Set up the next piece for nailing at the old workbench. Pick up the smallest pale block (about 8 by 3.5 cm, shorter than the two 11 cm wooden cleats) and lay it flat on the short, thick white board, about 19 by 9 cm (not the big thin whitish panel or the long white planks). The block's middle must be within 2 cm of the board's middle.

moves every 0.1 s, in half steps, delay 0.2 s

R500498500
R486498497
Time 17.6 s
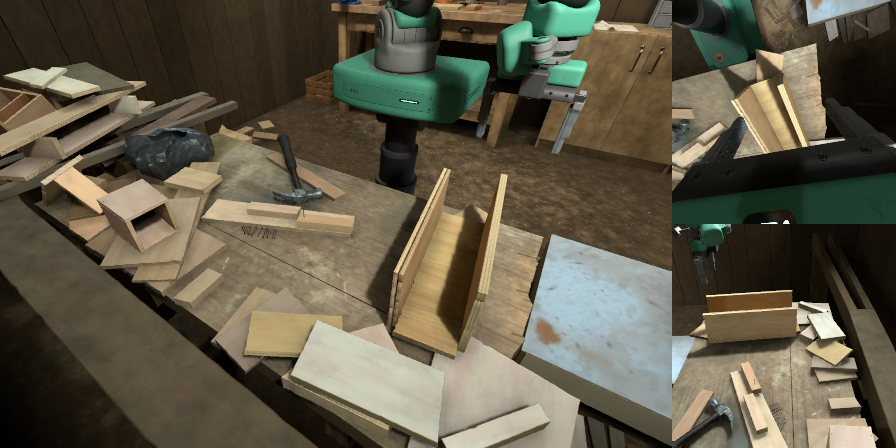C539 R576566388499600500583500444110e570450423

R464502493498500501500
R436504488497500502500
R414508484493498505500
R397512480492498506500
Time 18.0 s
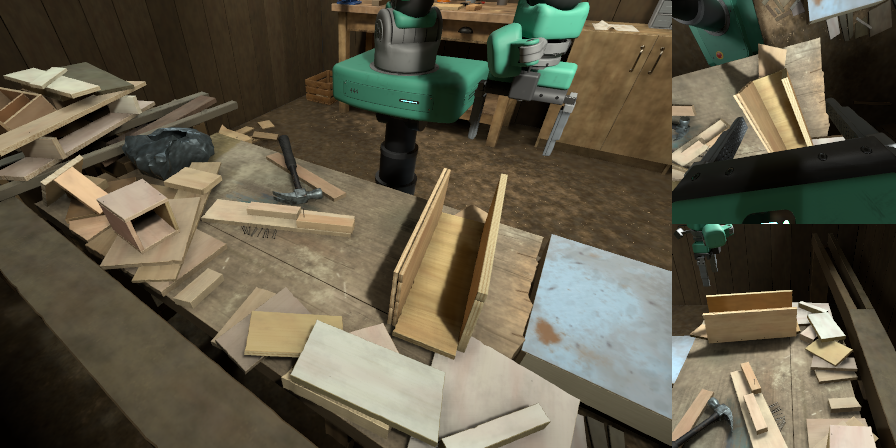C539 R571567387499600499583500444110e567450422

R393514481492498506500
R389514483490498507500
R389514483488498508500
R389516483488500508500
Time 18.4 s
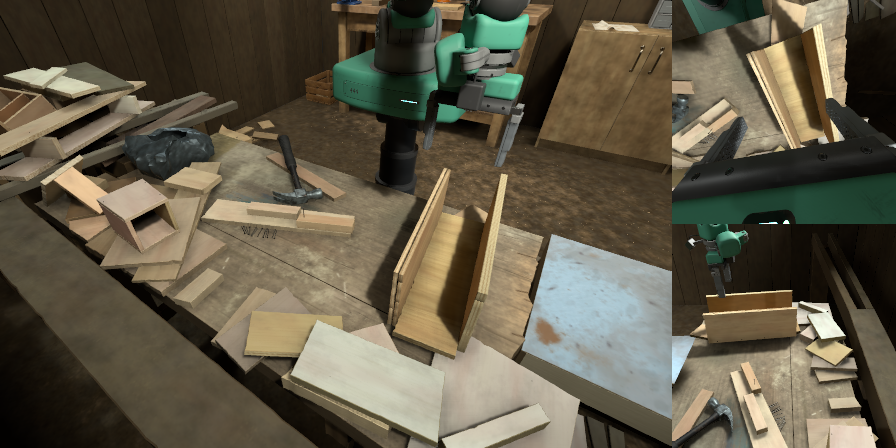C539 R549569383496600494583500445110e554452420

R388518482488500508500
R390518481487498509500
R391518482487498509460
R390520481485498510460
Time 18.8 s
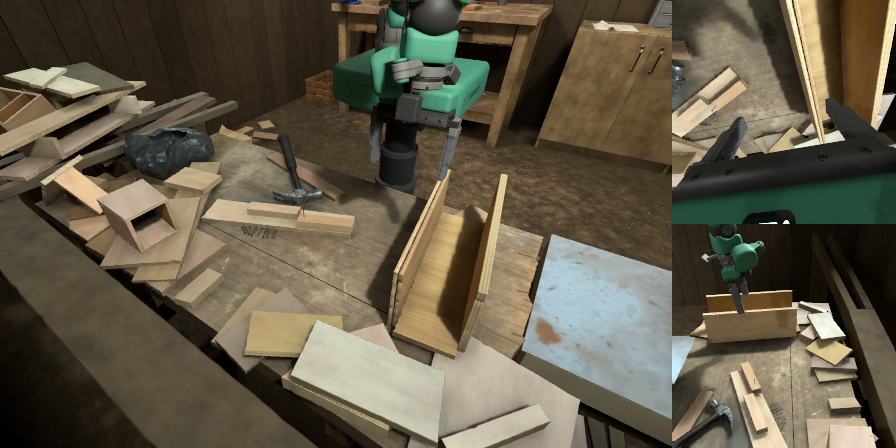C539 R525574379492599486584499446110e538455418

R388522482488498511460
R390524481488498511460
R390524481487498509482
R391524482487498509500
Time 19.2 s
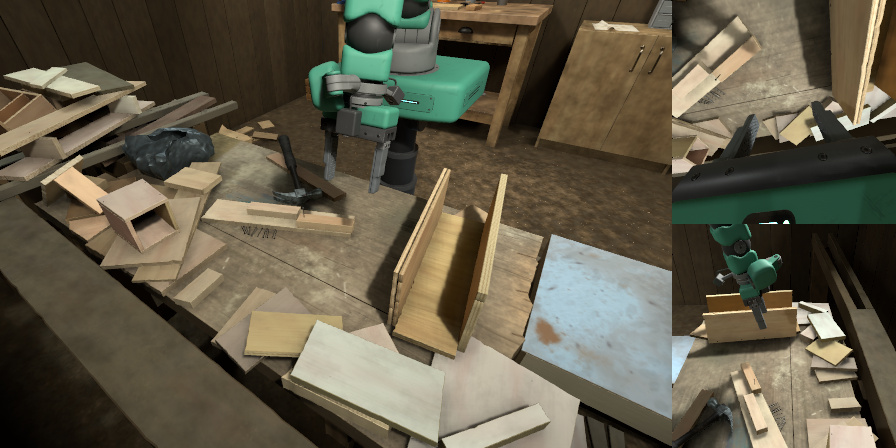C539 R501578375487596477585499447070e522460417

R391528482487498509500
R396532482488500508500
R394530480488500508500
R395534477488498508500
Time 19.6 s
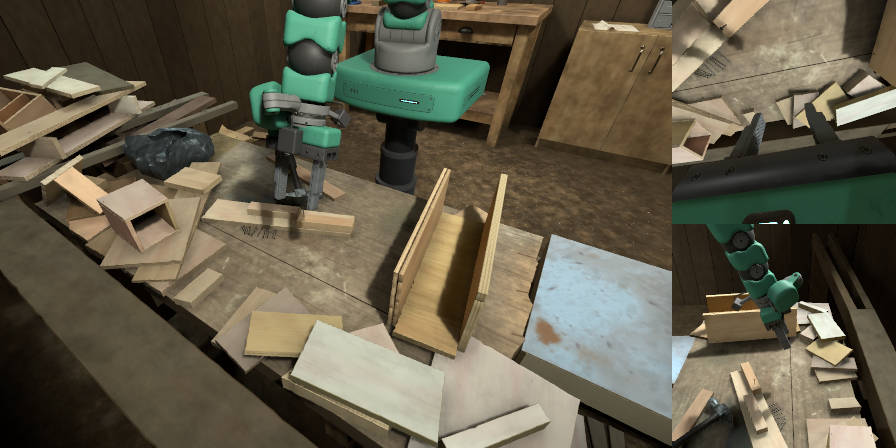C539 R478585371482593469586499449056e504467417

R398540478490498507500
R404544476492500506500
R410550474
R424552474498500504500
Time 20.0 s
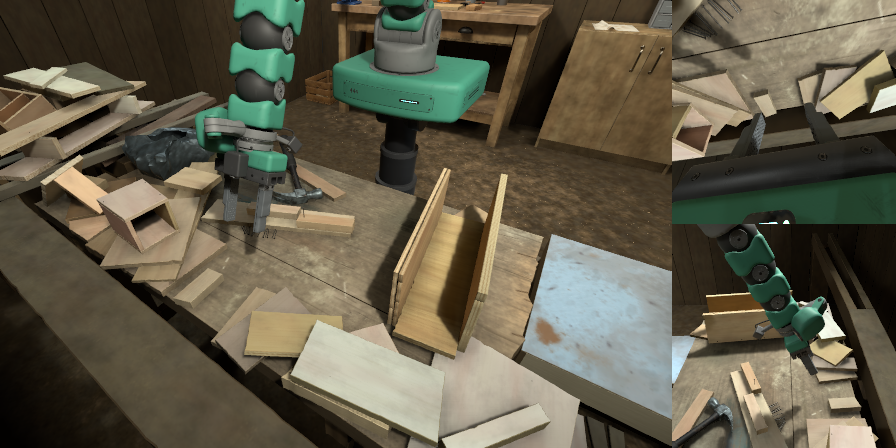C539 R456593366479590463586499450056e486478417

R446550474
R468536478
R486526490
R494512495
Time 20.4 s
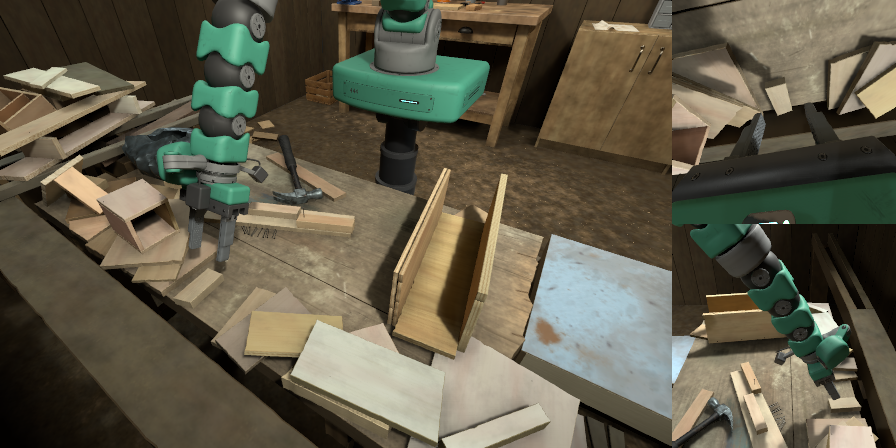C539 R441604361478590462586500450056e473492416

R496502498498500501500
R500498500
hold
hold
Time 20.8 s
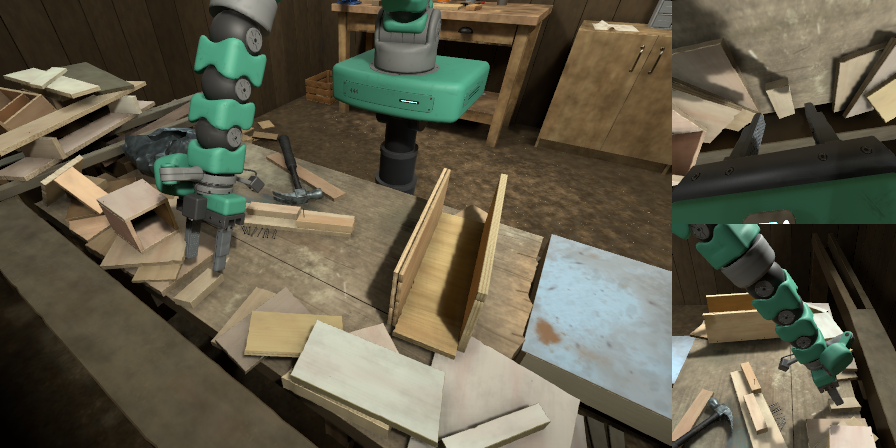C539 R440607360478589461586500450056e472497415

R500498500
R499500498
R495512493
R491524487
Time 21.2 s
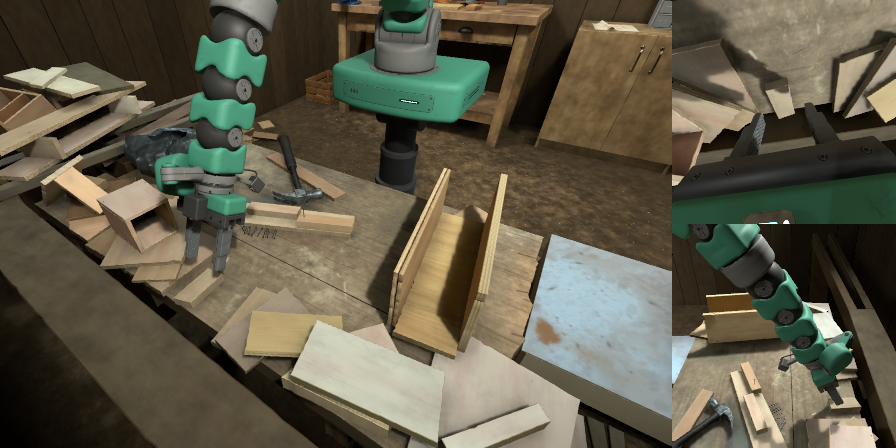C539 R440607360477589461586500450056e472497415

R487538485
R485542481
R486536483
R490524490
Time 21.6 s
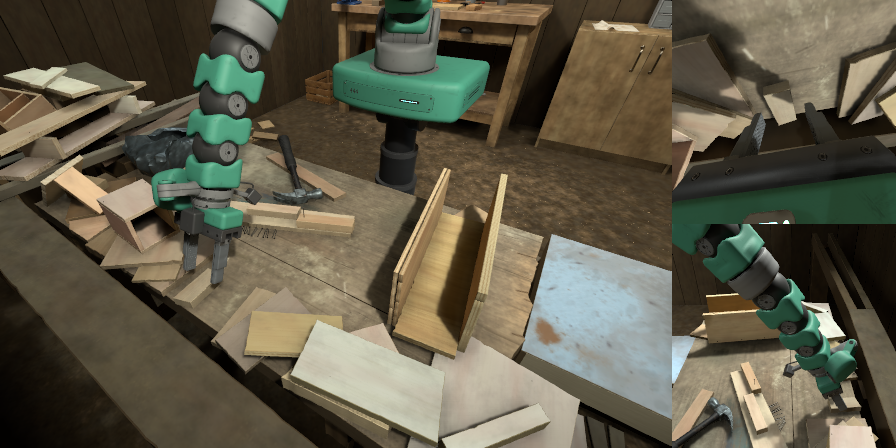C539 R438613357478590461586500450056e473504414

R494514495
R499506496
hold
hold
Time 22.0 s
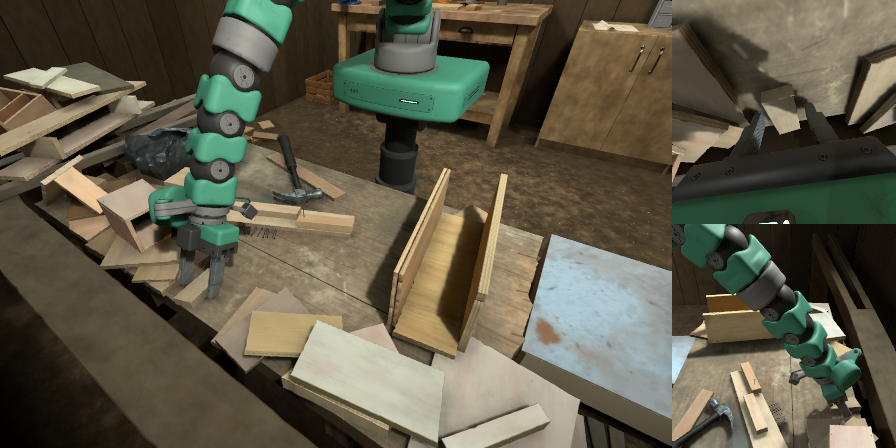C539 R436618354478589461586500450056e474511410

R501498502500500500460
R500498500500500500460
R500496500500500500460
R501496502500500500466
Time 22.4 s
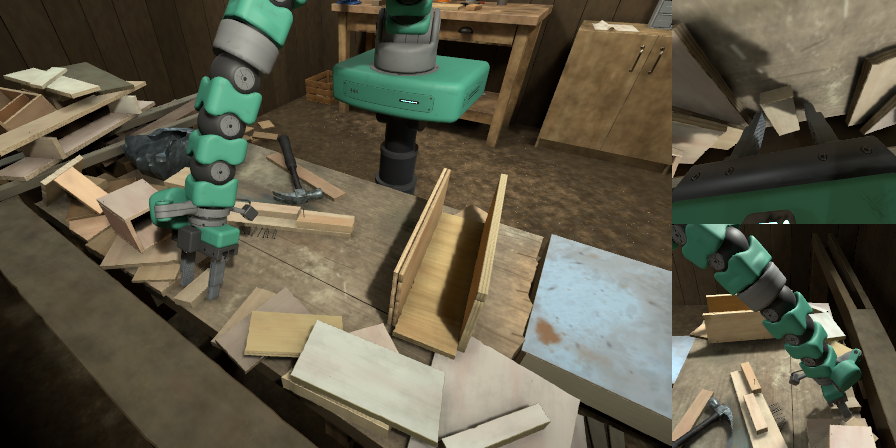C539 R436619354477589461586500450039e474512410

hold
hold
hold
hold
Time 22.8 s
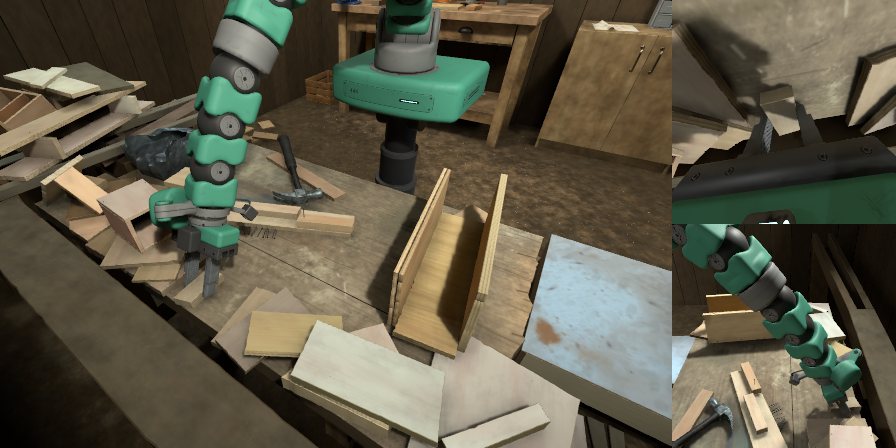C539 R436619354477589461586500450034e474512410

hold
R501494502
hold
hold
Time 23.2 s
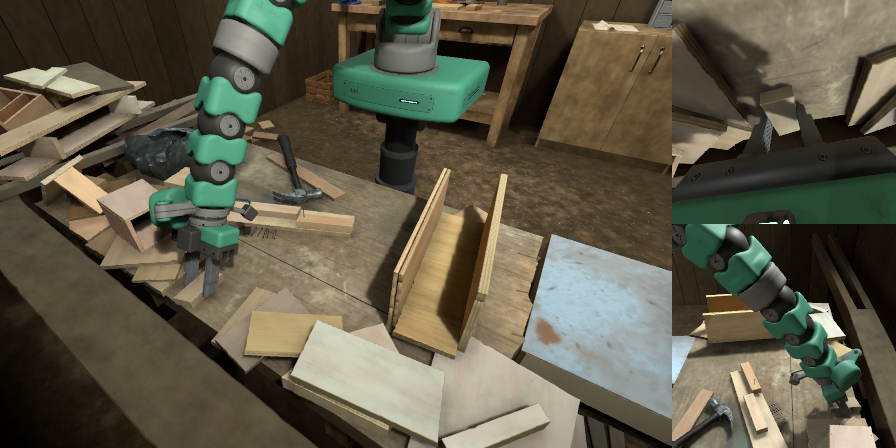C539 R436619354477589461586500450034e474512410

hold
R503478501498498501500
R507456500
R523432494500494500500
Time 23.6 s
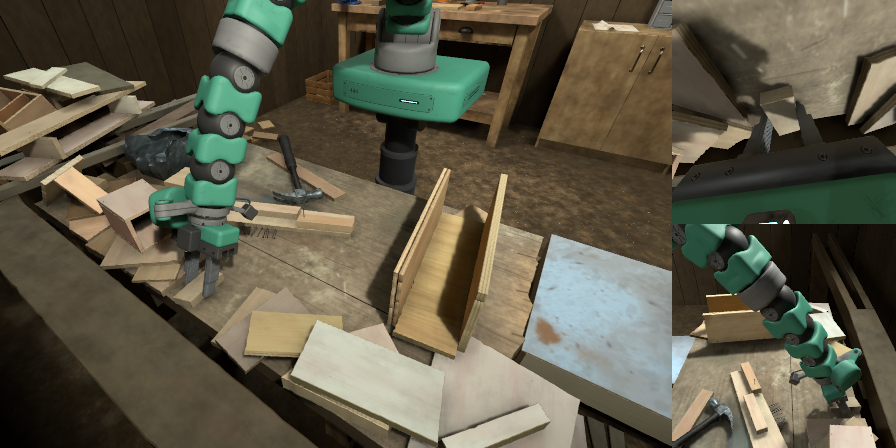C539 R436618354477589461587500450034e474511410

R541422486503488501500
R563426472503482501500
R581440462503476501500
R593458451503472501500
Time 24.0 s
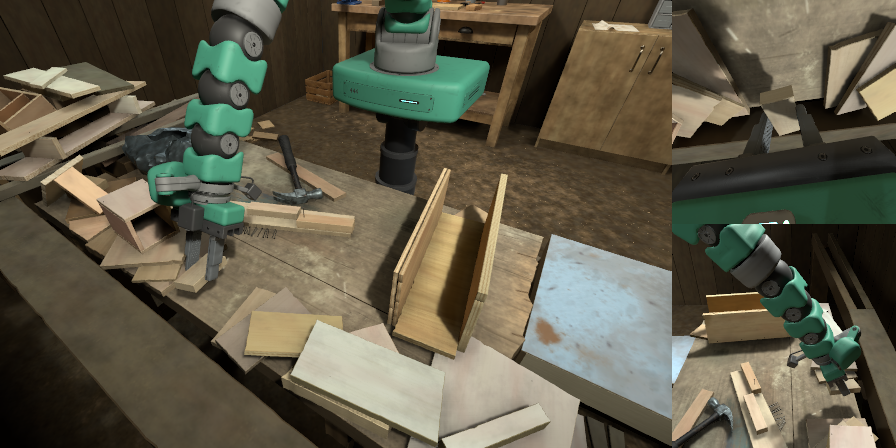C539 R442604352479589460589501455034e475500412

R597466444503468501500
R596476439503468501500
R595482438501466502500
R596490439501466502500
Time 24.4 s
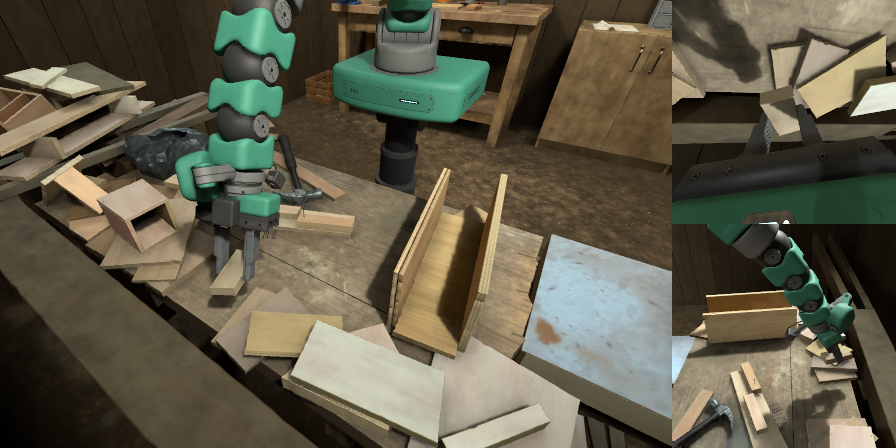C539 R461596341487590459597503475034e485492407

R595494440501466502500
R593498437501468502500
R594502439503470501500
R591508438501474502500
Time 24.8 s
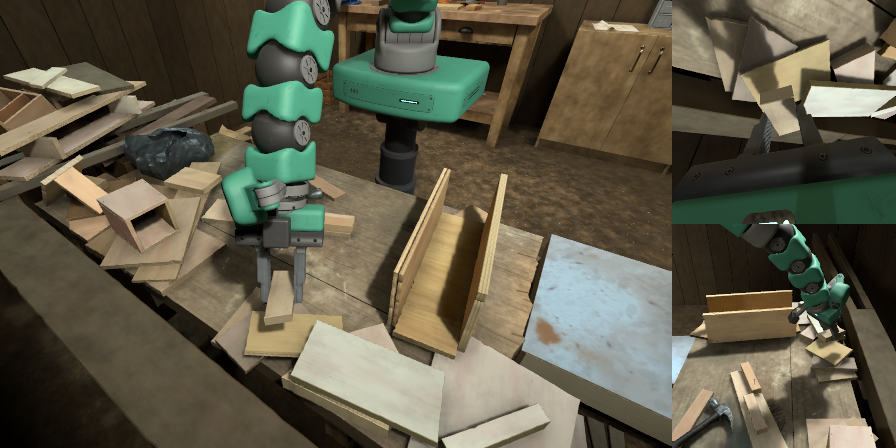C539 R481595327496591458600504500034e498493398

R588514440501476502500
R579520446500482500500
R564524456500488500500
R539526476
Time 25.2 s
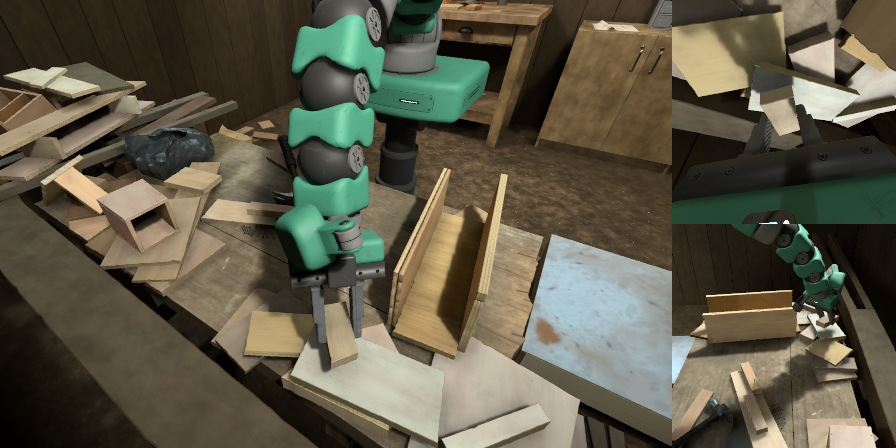C539 R501598314503592460598505520034e512498387

R520520486
R505512497
R501504502
hold
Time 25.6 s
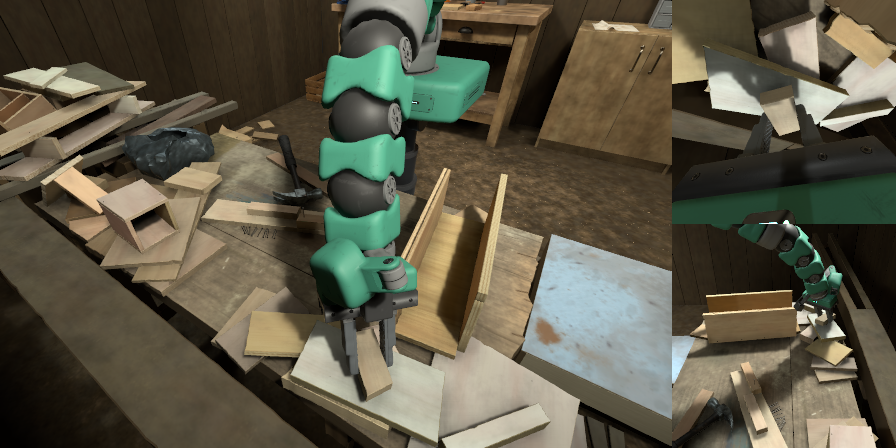C539 R509603308505592460597505523034e519505381

hold
R498502501
R497508499
R497510499
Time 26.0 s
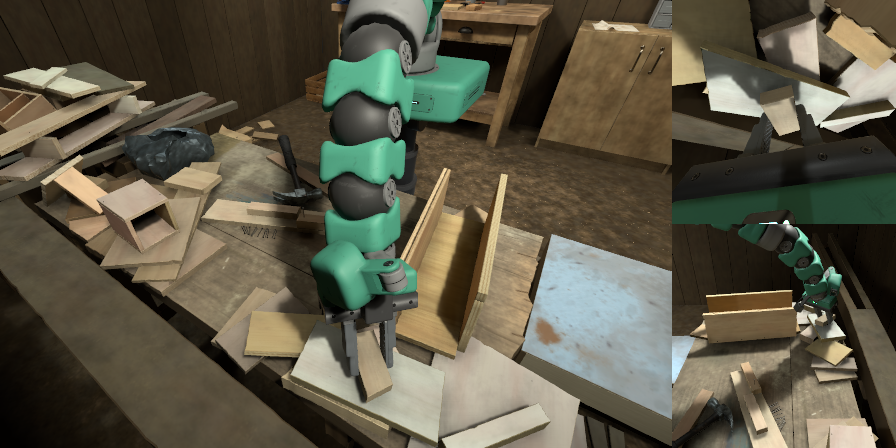C539 R509604308505592460597505523034e519506381

R499506498500502500500
R500502500
R501500502
hold
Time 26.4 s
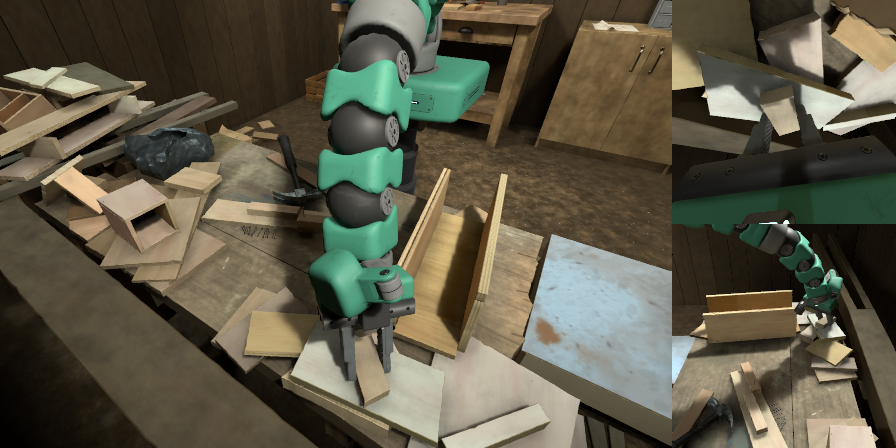C539 R508606308505592460597505522034e519508381

hold
hold
R501498502
R500500500
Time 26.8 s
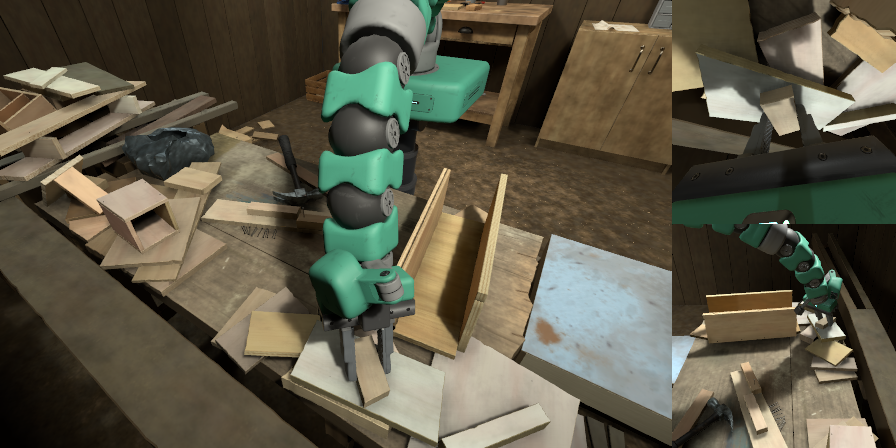C539 R508606308505592460597505522034e519508381

hold
R501498502
hold
hold
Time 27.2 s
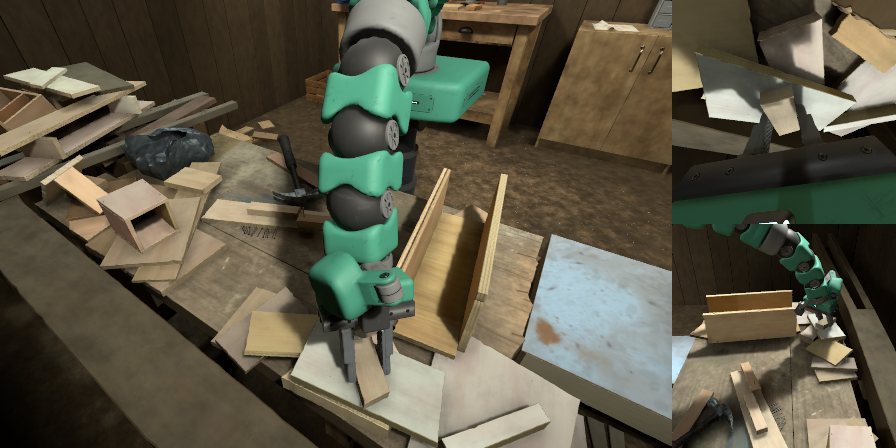C539 R508607308505592460597505522034e519509381

R500498500
R500500500
hold
hold
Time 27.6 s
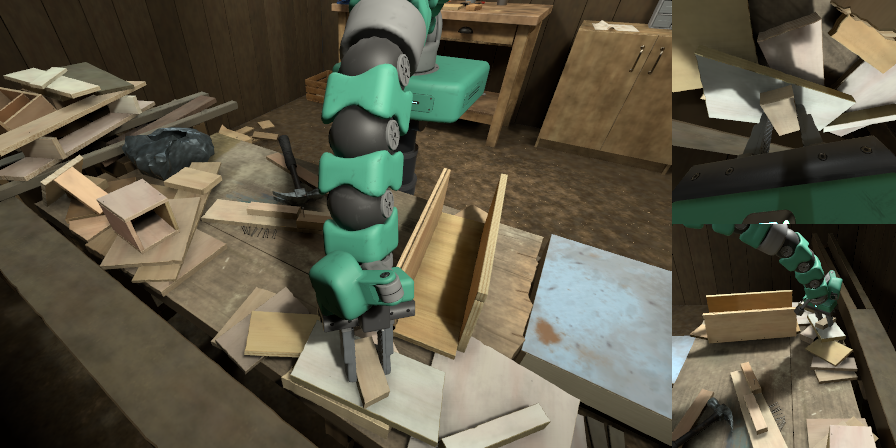C539 R508607308505592460597505522034e519509381

hold
R501500502500500500522
hold
hold
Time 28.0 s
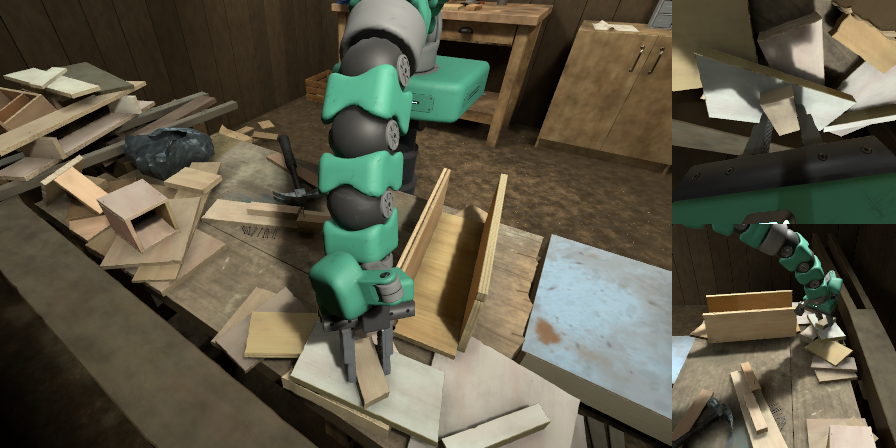C539 R508607308505592460597505522034e519509381

hold
R499488503
R499472506
R500450510500500500540
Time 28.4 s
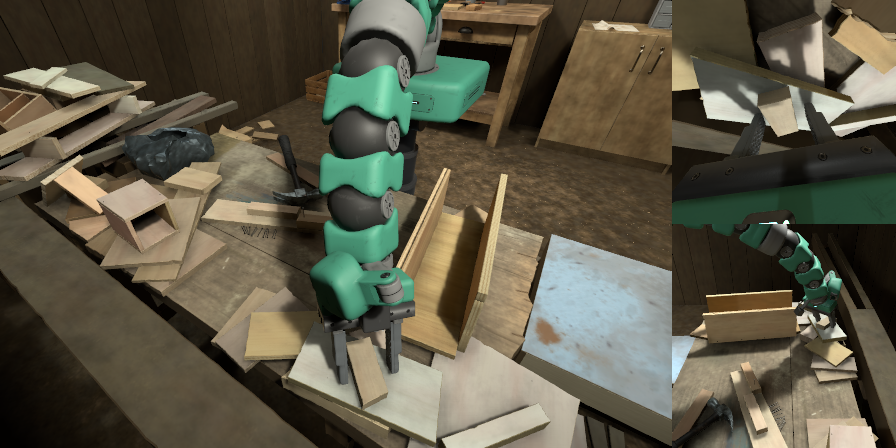C539 R508607308504592460597505522056e519509381

R501432516500500500540
R499422523500500500540
R499418527502500499522
R497428528
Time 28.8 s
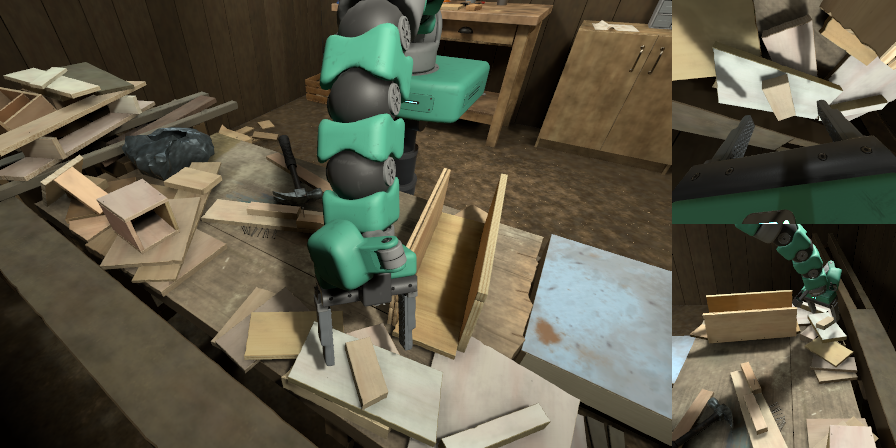C539 R508596311504591460597505522096e518500383

R497440521
R498464516
R500482507
R501492502500498500500
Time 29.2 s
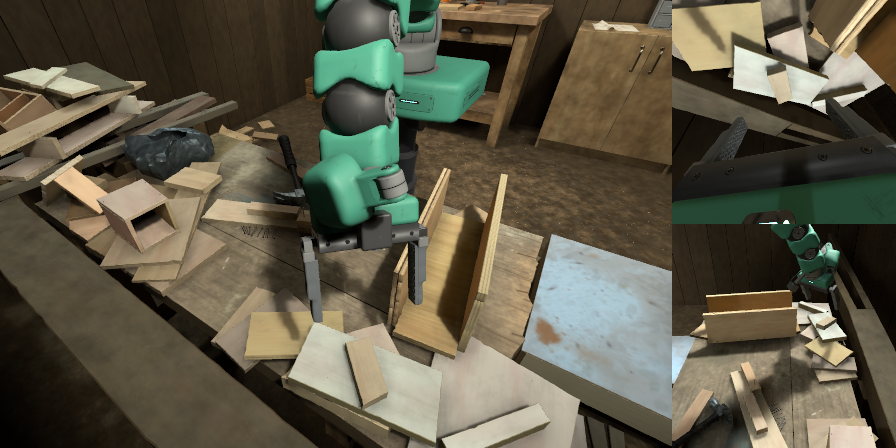C539 R507582316504592460597505522110e515486390

hold
hold
hold
hold
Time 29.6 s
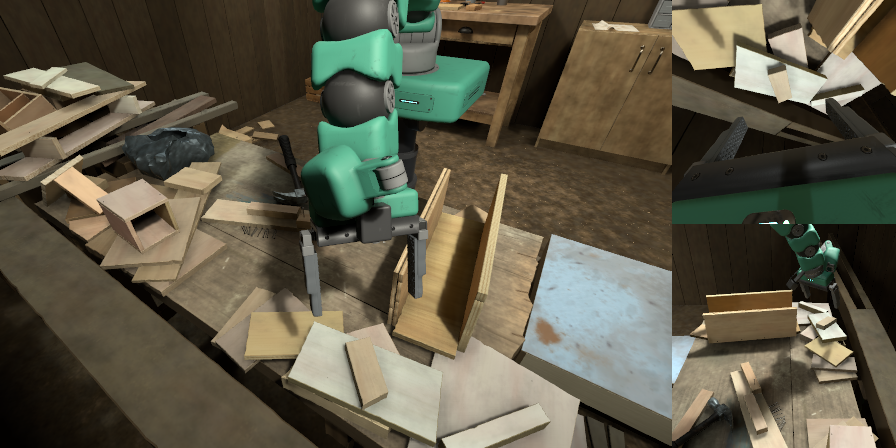C539 R507581316505592460597505523110e515484390

hold
hold
hold
hold
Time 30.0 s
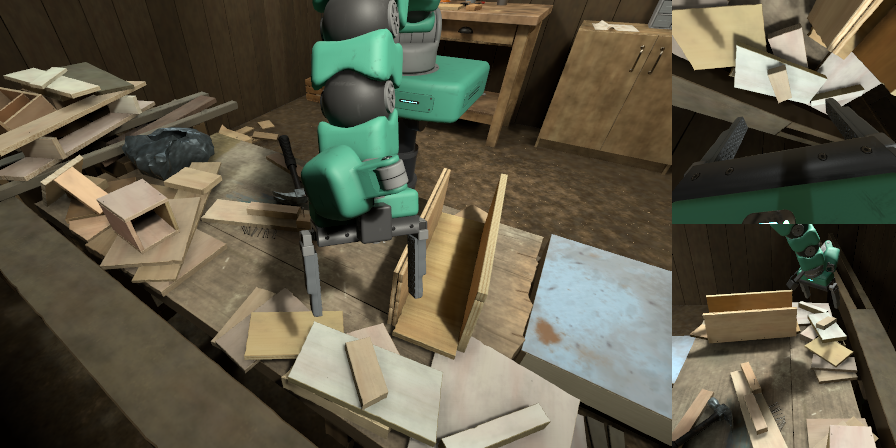C539 R507581316505592460597505523110e515484390

hold
hold
hold
hold
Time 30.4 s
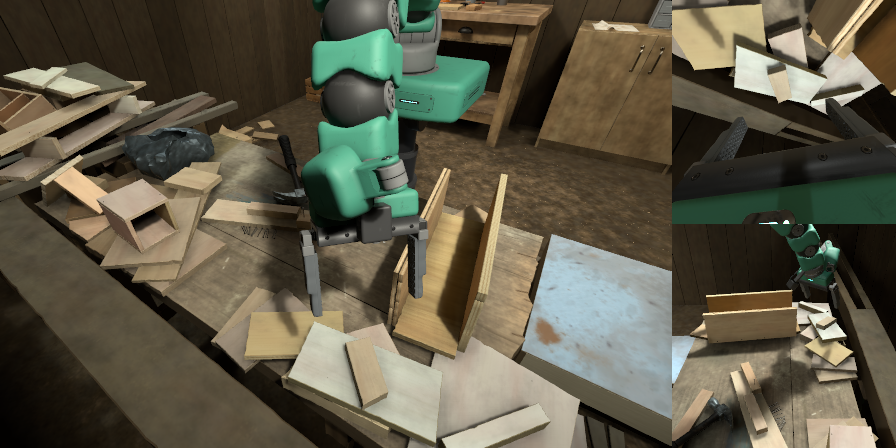C539 R507581316505592460597505523110e515484390

done
